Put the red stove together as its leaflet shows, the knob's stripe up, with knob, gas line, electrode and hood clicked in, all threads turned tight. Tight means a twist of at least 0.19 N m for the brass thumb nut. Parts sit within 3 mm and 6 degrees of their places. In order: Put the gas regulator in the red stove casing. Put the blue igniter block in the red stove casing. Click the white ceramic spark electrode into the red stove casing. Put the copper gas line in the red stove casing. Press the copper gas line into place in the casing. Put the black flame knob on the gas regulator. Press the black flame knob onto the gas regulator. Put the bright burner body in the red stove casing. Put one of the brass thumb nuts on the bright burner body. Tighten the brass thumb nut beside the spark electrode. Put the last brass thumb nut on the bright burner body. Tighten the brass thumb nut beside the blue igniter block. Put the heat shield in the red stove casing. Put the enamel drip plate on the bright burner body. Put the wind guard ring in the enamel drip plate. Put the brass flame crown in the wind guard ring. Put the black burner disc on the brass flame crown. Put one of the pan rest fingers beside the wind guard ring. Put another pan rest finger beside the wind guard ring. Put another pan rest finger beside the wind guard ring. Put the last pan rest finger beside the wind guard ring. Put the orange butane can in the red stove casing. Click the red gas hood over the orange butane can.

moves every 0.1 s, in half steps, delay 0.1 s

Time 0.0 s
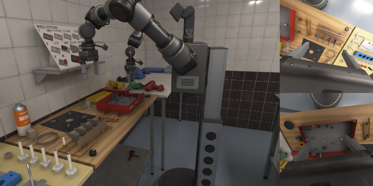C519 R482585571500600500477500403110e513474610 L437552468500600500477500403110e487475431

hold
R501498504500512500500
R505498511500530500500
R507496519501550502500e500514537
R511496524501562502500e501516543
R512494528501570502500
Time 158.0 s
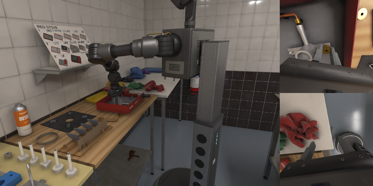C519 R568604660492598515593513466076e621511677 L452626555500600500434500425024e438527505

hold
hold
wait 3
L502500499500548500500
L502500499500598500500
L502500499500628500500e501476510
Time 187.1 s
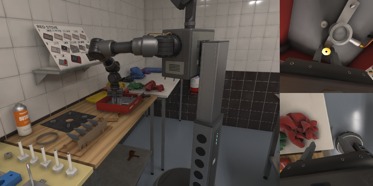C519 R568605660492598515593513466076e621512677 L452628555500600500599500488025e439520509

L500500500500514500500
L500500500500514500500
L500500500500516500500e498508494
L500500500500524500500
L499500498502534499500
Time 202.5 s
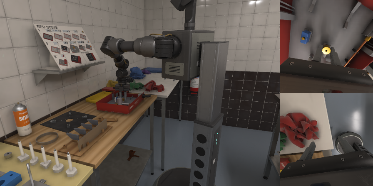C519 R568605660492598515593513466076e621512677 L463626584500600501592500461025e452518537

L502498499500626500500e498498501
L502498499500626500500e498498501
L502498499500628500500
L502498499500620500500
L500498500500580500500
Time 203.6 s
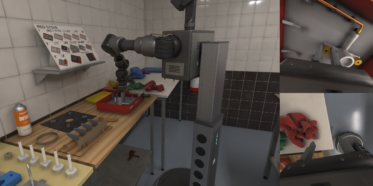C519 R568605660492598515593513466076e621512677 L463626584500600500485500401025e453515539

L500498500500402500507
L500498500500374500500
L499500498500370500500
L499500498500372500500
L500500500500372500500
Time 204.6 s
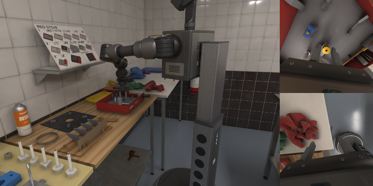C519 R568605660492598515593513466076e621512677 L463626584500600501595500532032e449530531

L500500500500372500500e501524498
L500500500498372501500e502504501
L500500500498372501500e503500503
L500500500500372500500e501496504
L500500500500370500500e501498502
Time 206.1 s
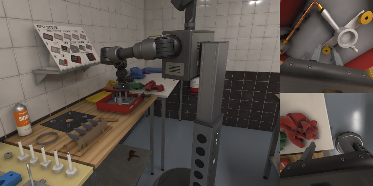C519 R568605660492598515593513466076e621512677 L463626584500600500410500456032e449532531

L502500499499420498500
L500500500500464500500e499500498
L499500498
hold
hold
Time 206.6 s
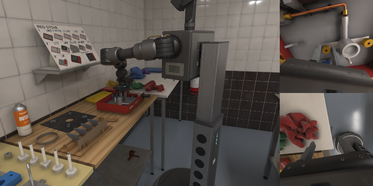C519 R568605660492598515593513466076e621512677 L463626584500600500432500427032e449534531

L500500500500550500489
L500500500500598500500
L500500500500626500500
L500500500500628500500e503470510
L499500498500628500500
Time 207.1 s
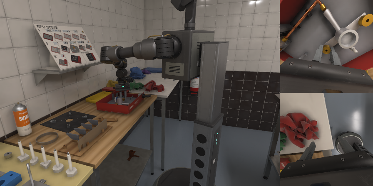C519 R568605660492598515593513466076e621512677 L463626584500600500400500491024e449530532

L499500498500624500500
L499500498500596500500
L498500499500566500500e503482510
L498500499500546500500
L498500499500542500500
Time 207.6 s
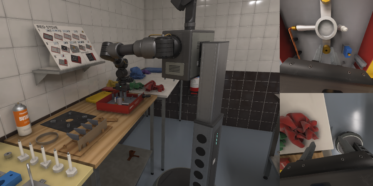C519 R568605660492598515593513466076e621512677 L463626584500600500421500562024e450525534

L498500499500542500500
L498500499500548500500
L498500501501574502500e508476512
L498500501501604502500
L498500501501622502500
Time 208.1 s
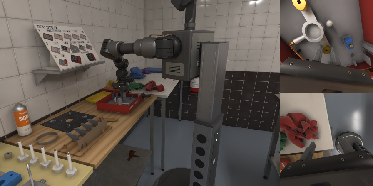C519 R568604660492598515593513466076e621512677 L463626584500600500466500594024e451520536

L498500501500626500500e505482509
L498500501500628500500e504486507
L498500501500628500500e501494504
L498500501501628502500e500502500
L498500501501628502500
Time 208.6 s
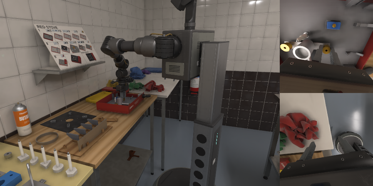C519 R568605660492598515593513466076e621512677 L463626584500600500567500574024e452518537

L498500501500628500500e498498501
L498500501500630500500e498502499
Re502498499 L498500501502628499500e497504497
L498500501502628499500e497500497
L499500502500628500500e498504501
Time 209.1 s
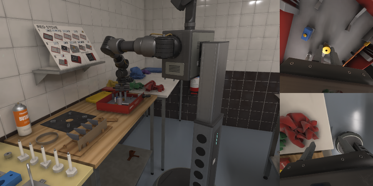C519 R568605660492598515593513466076e621512677 L463626584500600500597500475024e452518537

L501500502500628500500e501500502
Re498500501 L501500502500628500500e500500500
L501500502502628499500
L500500500500628500500
L500500500500620500500
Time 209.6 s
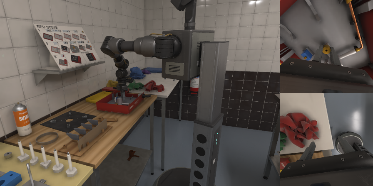C519 R568604660492598515593513466076e621512677 L463626584500600500523500403024e453516538

L500500500500580500500
L500500500500534500500
hold
L500500500500500500500
hold
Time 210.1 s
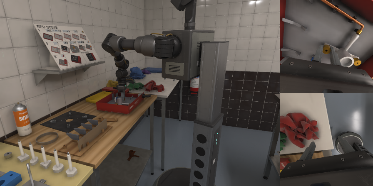C519 R568605660492598515593513466076e621512677 L463626584500600500488500401024e454514540

L500500500500474500508
L500500500500428500500
L500500500500390500500
L500500500500374500500
L500500500500374500500
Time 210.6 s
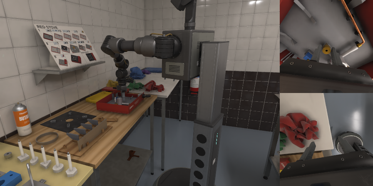C519 R568605660492598515593513466076e621512677 L463626585500600500548500412032e452518537

L500500500500374500500
L500500500500374500500
L500500500500374500500
L499500498500374500500
L501500498500372500500
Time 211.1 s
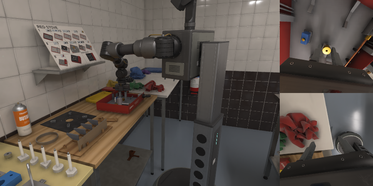C519 R568605660492598515593513466076e621512677 L463626585500600500600500500032e449527533

L499500498500370500500
L500502500500372500500
L500500500500374500500e501526496
L500500500498374501500e502508501
L500500500498372501500e503504503
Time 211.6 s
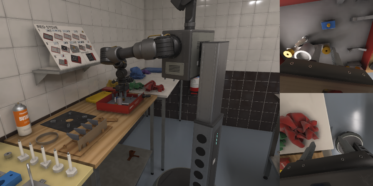C519 R568604660492598515593513466076e621512677 L463626584500600500546500589032e449533531

L500500500500372500500e501498504
L500500500500372500500e500502500
L500500500500372500500e501498502
L500500500500372500500e501500502
L500498500500374500500e501496504
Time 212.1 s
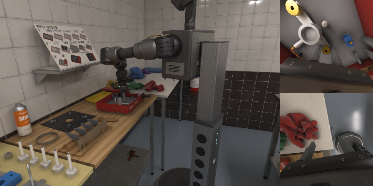C519 R568605660492598515593513466076e621512677 L463626584500600500442500582032e449533531

L501500498500374500500e501502502
L502500499500372500500e501500502
L500500500500372500500e501500502
L500498500500372500500e501500502
L499498498500374500500
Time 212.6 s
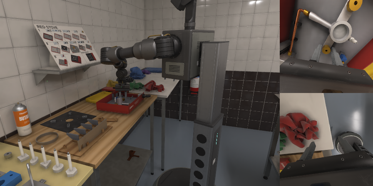C519 R568604660492598515593513466076e621512677 L463626584500600500401500487032e449533531

L499500498500374500500e498518494
L500500500500398500500
L500500500500444500500
hold
hold
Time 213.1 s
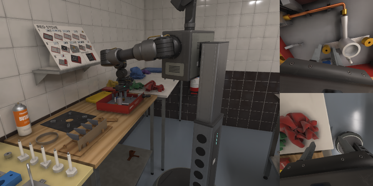C519 R568605660492598515593513466076e621512677 L463626584500600500430500428032e449536530

L500500500500500500500
hold
L500500500500508500489
L500500500500548500500e501468510
L500500500500594500500
L500500500500620500500
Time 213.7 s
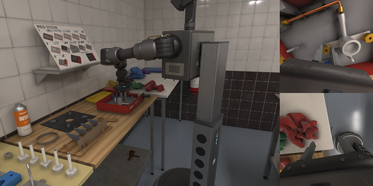C519 R568604660492598515593513466076e621512677 L463626584500600500413500451024e449532532

L499500498500628500500
L499500498500628500500
L499500498500628500500
L499500498498626501500
L498500499500628500500e506468515
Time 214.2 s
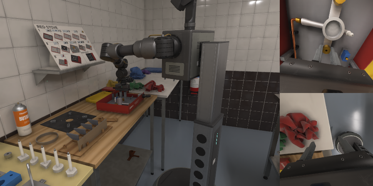C519 R568605660492598515593513466076e621512677 L463626584500600500416500555024e450526534

L498500499500626500500
L498500499500628500500
L498500499501626502500
L498500501501626502500
L498500501501626502500e504488507
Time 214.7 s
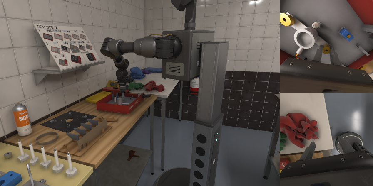C519 R568605660492598515593513466076e621512677 L463626584500600500508500600024e452519537

L498500501501628502500
L498500501500626500500e501496502
L498500501500628500500e498502499
L498500501500628500500e498502499
Re502500499 L498500501502628499500e498502499
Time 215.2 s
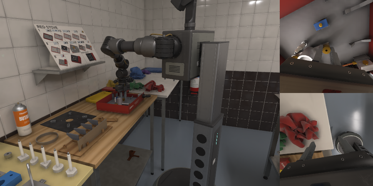C519 R568604660492598515593513466076e621512677 L463626584500600500592500540024e452518537

L499500502502626499500e497502497
L499500502500628500500e498502501
L499500502500628500500e501500502
L501500502500626500500e498502501
L501500502500626500500e501498502
